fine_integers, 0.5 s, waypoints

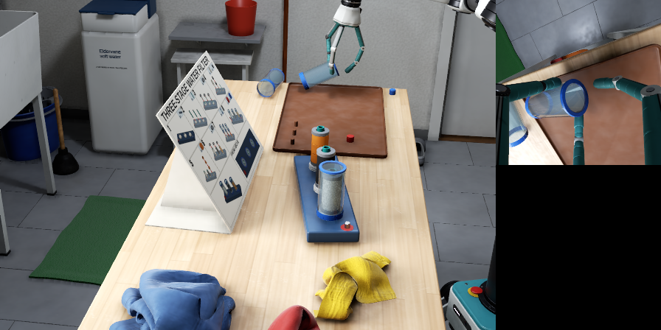R 368 -608 894, 14 -2 -99, -35 93 -7, 59, tips 0 -36 199, 28 16 199, -32 20 199. Base. Camera 1021 1438 1642, -16 -88 -46, -98 18 0
36766,-60804,89437,-5462,29554,-720,5851,0,-3623,19921,2847,1633,19857,-3231,1982,19917,0,0,0

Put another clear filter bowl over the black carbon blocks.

39391,-61190,92586,-5644,30608,-207,4361,0,-3310,19871,2851,1636,19841,-2934,1673,19850,-16,-10,-1
